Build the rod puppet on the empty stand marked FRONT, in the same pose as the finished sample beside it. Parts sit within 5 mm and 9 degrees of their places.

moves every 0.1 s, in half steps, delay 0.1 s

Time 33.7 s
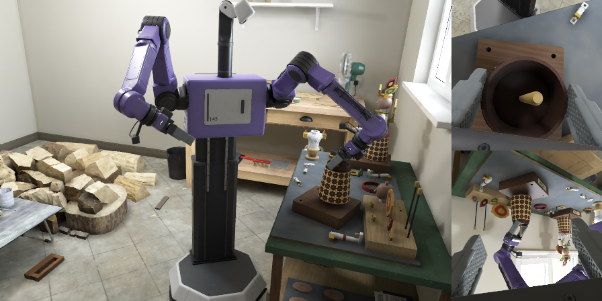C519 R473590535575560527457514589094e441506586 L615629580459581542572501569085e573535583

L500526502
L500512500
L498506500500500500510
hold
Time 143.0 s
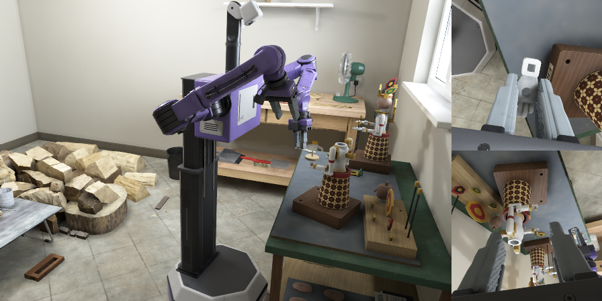C519 R555569533538586536421510560050e464567516 L591630633510598485566482427023e608548719

L469466419510592475500e512474401
L468466415512592474500
L467466412512592474500
L465464404514592475500
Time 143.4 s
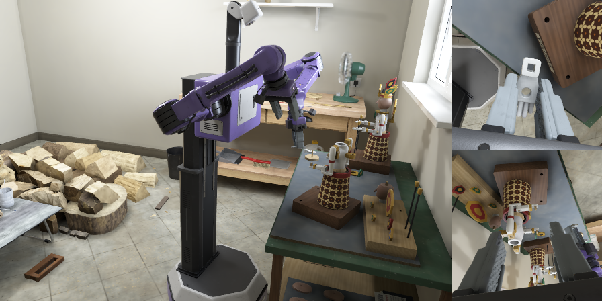C519 R555569534538586536421510560050e464567516 L586625621515598485521482404023e610543701

L465462396516592475500e488490387
L464460383516590475500e481500379
L467464372516584475500e474508376
L483476378513568480500e474516391
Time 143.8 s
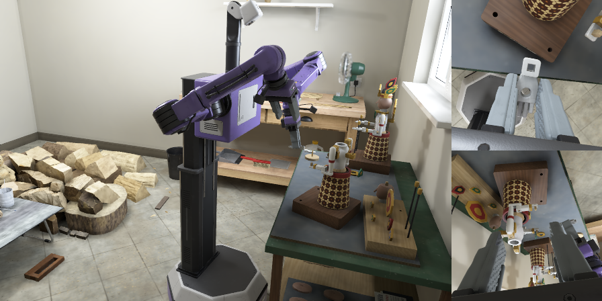C519 R555569534537586536421509560050e464567516 L579618600522596484458495409023e608541681

L502494396510548485500e480526414
L528514428504528493500
L544530457501512496500
L547534477
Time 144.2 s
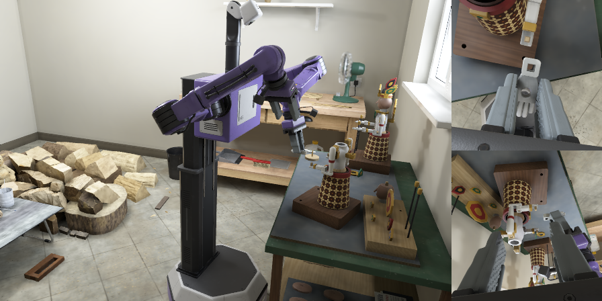C519 R555569533538585536421510561050e464567516 L580617583525595484435505425023e605544664

L542530486
L525518493
hold
hold
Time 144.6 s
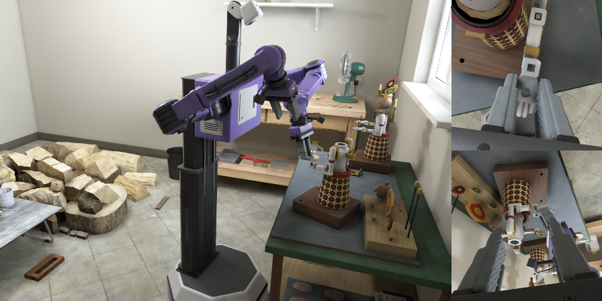C519 R555569533538586536421509560050e464567516 L586622580526595483434504425023e606549663

L502500501500500500500
hold
hold
hold
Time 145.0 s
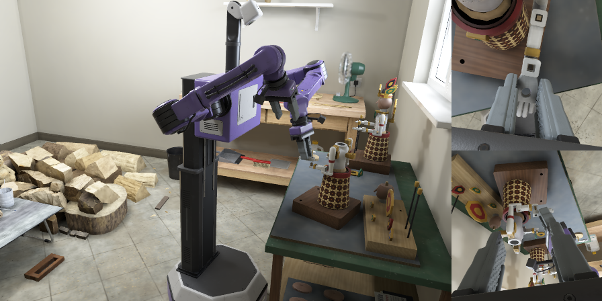C519 R555569534538586536421509560050e464567516 L586622580526595483434504425023e606549664

hold
L498506501498502501500
L496512501
L499518502
L501518502
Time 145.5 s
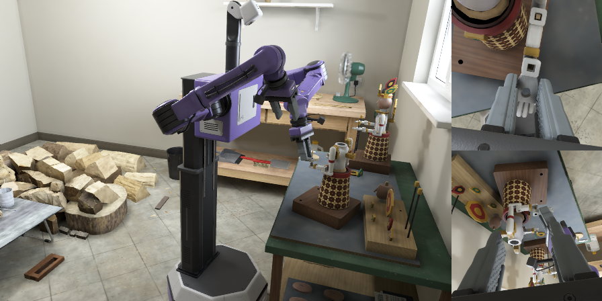C519 R555569533538586536421509560050e464567516 L586623580525595482434504425023e607549664

L500512500
hold
hold
hold
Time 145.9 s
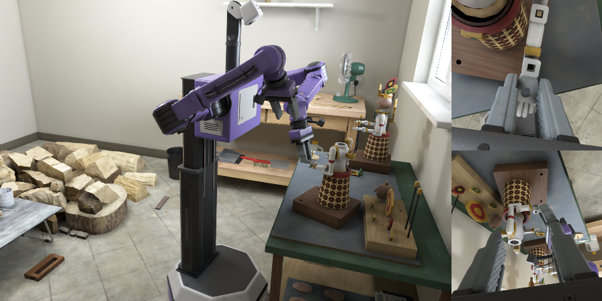C519 R555569533538586536421509560050e464567516 L586625580525595482434504425023e607550664

hold
hold
L501500502
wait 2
L501508502
L500514500e504514499
L500514500
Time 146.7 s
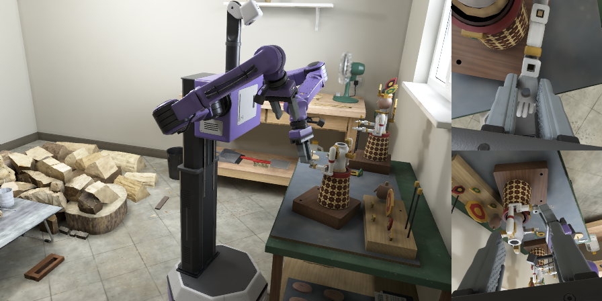C519 R555569533538586536421509560050e464567516 L586625581525595482434504425023e607550664

L500508500500500500513
hold
hold
hold
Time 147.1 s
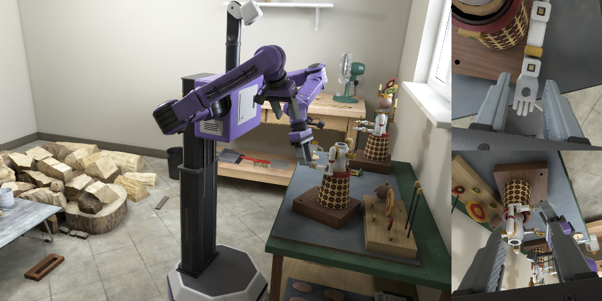C519 R555569533538586536421509560050e464567516 L586627581525595482434504425036e607552663

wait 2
R476506496509512502500 L497484503
R450514493518526505500 L491466507
R425518490532544512500 L486448510
R414520490542558517500 L482440511
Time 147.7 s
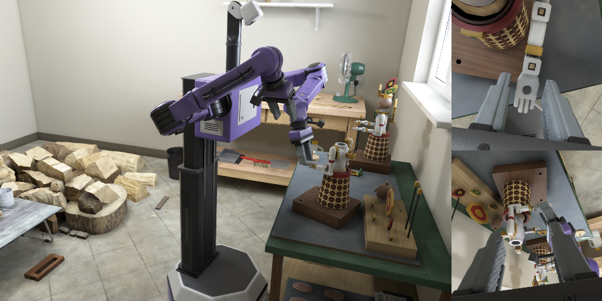C519 R552570533539584537425506566050e460568518 L586625581525595482433504425036e607551664

R416518490552566523500 L488440508e493470512
R421518491557568526500 L495446504e494476510
R425518492559566527500 L501464502
R425518492560564529500
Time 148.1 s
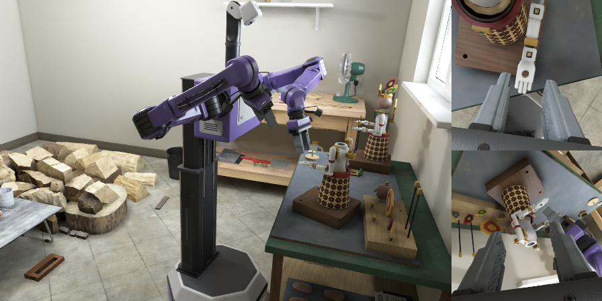C519 R539573531544579543450482584050e445575526 L583616582526595482433504425036e606545666

R421520491560560531500
R418518489558556530500
R422518488549544526500
R431516490536532519500
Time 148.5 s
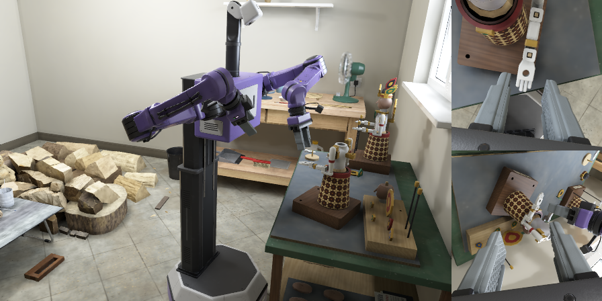C519 R524577529551568553494441581050e433581537 L583612582525595482434504425036e605544667

R455512494520516513500e474500534
Re484492519
hold
R501500502500500500500
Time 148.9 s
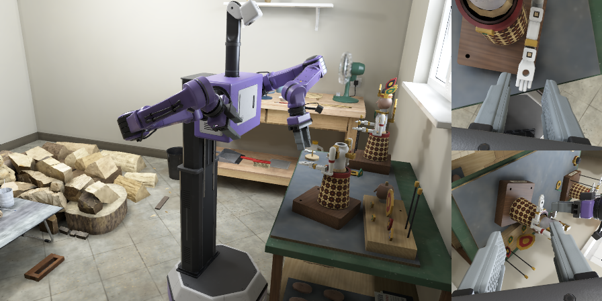C519 R515579528553563556511429569050e428582544 L583612582525595482434504425036e605544667

hold
hold
hold
B500500501
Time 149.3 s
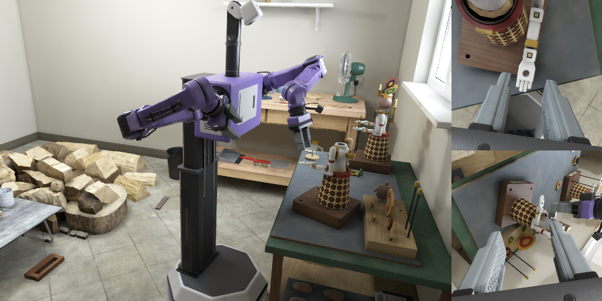C519 R515579528553563556511429569050e427582545 L583613582525595482434504425036e605544667

B500500509
B500500524
R502498501 L502500501 B500500542
R504498501 B500500556
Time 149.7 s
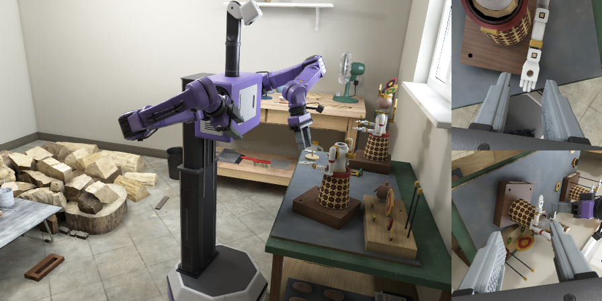C519 R518579528551563558509429570050e430582543 L585612585526595483436504423036e605544670

R507498503 B500500565
L503500504 B500500568
B500500566
B500500559
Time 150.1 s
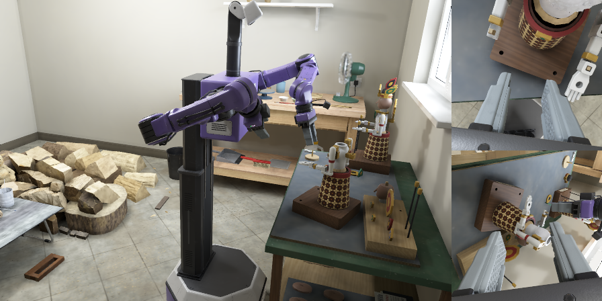C519 R540579534540563566496429570050e451582531 L596613601529595488451504413036e599544688

B500500548
B500500533
R498500498 L498500498 B500500515
R496500498 L498500496
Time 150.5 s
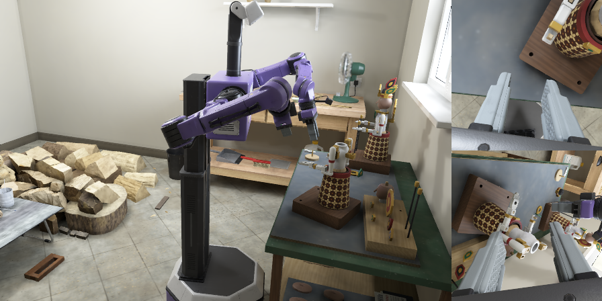C519 R556579541530563571486429569050e469582525 L601613616530595492464504407036e592544703

hold
R496500498
hold
hold
